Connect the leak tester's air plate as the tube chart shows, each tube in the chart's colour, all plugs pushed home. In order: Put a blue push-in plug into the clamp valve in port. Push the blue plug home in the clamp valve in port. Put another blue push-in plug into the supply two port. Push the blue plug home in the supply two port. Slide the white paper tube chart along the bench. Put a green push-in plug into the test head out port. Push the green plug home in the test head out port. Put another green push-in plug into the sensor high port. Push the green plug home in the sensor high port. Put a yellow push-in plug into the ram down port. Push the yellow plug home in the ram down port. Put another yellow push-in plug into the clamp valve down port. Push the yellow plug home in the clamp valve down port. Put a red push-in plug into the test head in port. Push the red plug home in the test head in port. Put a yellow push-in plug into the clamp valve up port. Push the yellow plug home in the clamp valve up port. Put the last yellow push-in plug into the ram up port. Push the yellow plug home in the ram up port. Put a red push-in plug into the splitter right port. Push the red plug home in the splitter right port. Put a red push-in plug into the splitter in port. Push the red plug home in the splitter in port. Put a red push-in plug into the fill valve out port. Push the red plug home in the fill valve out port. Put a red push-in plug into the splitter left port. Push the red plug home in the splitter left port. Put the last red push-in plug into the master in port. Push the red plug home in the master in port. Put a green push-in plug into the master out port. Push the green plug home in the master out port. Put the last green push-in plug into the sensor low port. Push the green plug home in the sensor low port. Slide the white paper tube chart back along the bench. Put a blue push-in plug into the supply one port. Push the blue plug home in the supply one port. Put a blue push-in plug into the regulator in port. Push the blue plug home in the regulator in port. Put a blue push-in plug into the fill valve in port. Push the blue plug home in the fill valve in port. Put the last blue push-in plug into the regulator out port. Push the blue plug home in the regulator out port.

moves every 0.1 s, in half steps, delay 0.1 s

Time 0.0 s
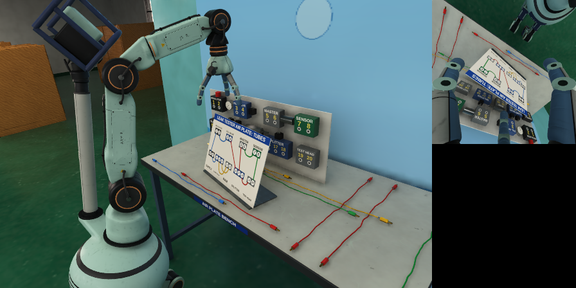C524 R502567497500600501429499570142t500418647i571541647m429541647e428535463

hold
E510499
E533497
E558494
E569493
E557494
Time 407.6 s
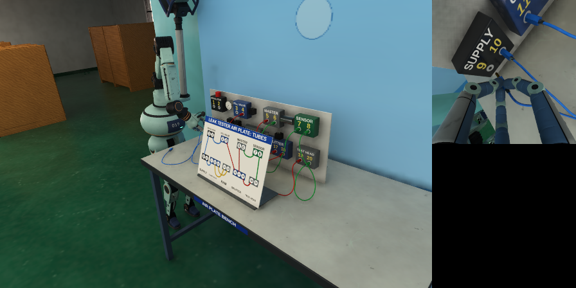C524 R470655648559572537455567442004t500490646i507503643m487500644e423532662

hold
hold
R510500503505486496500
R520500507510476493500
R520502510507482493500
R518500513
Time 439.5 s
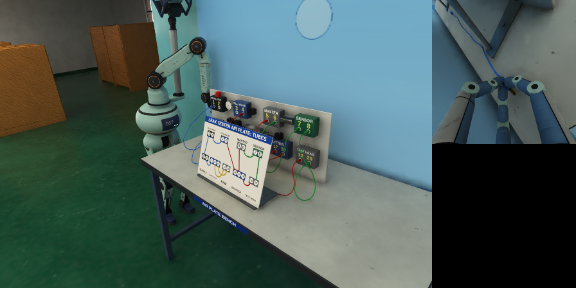C524 R502672705548571449452571552006t500488646i510503645m490503645e463541734

R485502528500492500500
R476502540500482500500
R472504546500474500500
R473510545500470500500
R475518541500472500500
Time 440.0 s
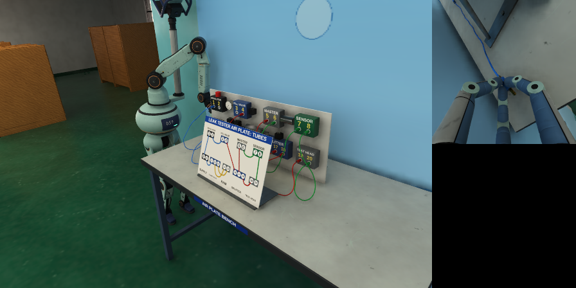C524 R498673713554571455446571545006t500488646i510503645m490503645e464541737

R482522532500482500500
R490524520
R496522509
R498516503
R499508502
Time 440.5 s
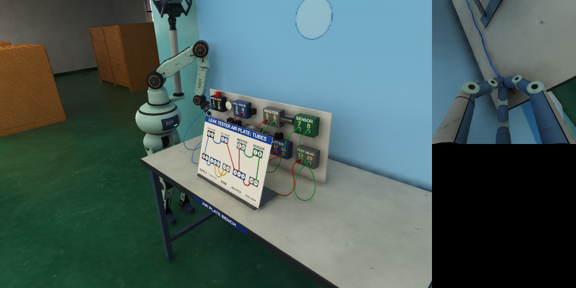C524 R494678720560571462440571537006t500488646i510503645m490503645e467548739

hold
hold
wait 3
R501500498
hold
hold
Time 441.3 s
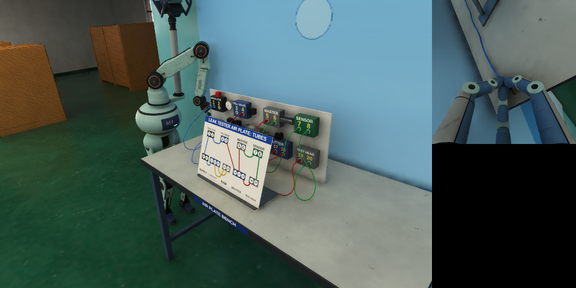C524 R494679720560571462440571538006t500488646i510503645m490503645e468549739

hold
R499496502i495500498m505500498
R495492504i499500500m501500500
R487486508t500498500i502501500m498501500
R483482510500502500500t500495500i504502500m496502500
R483480503496508502500t500493500i506504500m494505500
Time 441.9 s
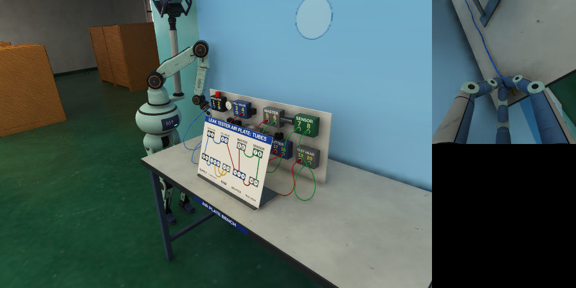C524 R492677721560571462440571538009t500487646i512504645m489504645e467547740

R484480491491516506500t500494500i505505501m495505501
R484480478490526507500
R482480470490534507500m498502501
R482482467494536505500i501502501
R483484466496538505500m499501501
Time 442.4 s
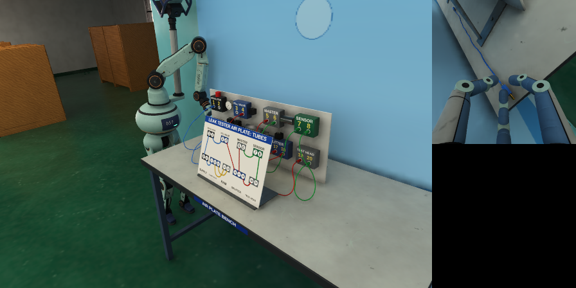C524 R487672716546570446445571545022t500480646i517509646m483509646e464541745

R485488467499538504500
R485490469502540501500
R485490469503540500500
R487490471503538500500
R489492475504538498500
